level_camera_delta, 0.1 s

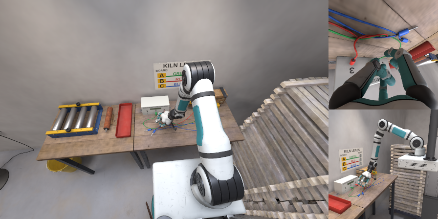R -30 901 547, -52 82 22, -80 -56 19, 38, tips 0 28 100, 17 -6 147, 16 21 146, -15 21 146, -17 -5 147. Base. Camera 974, 0 81 59, 100 0 0

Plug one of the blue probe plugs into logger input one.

R495499494501481501499t500499499i500500501m500500500r500500500l500500500
